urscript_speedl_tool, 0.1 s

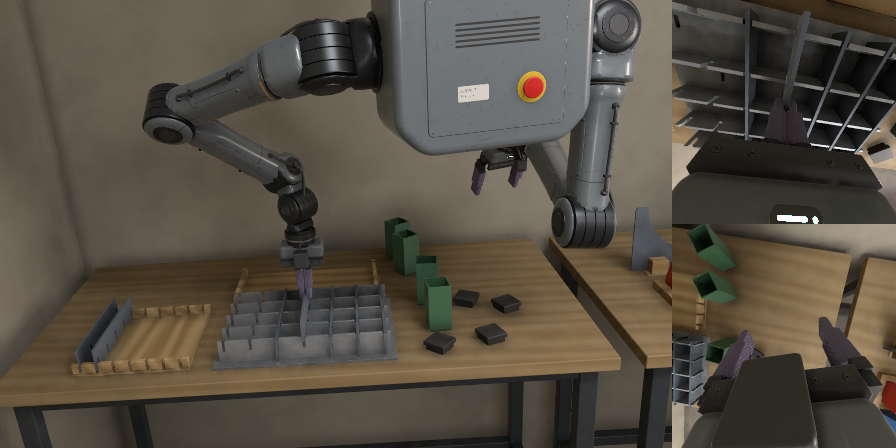R 355 490 1545, -12 90 42, 95 -2 32, 94. L -119 652 1349, -1 100 0, 100 1 -2, 5. Base. Camera 742, -3 34 94, 100 8 0

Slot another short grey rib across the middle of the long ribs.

speedl(in_tool([0.000, 0.000, 0.000, 0.00, 0.00, 0.00]), a=5) # right
rq_move(0) # right
speedl(in_tool([-0.002, 0.003, 0.064, 0.00, 0.00, 0.00]), a=5) # left
rq_move(255) # left
set_base([0.000, 0.000, 0.00])
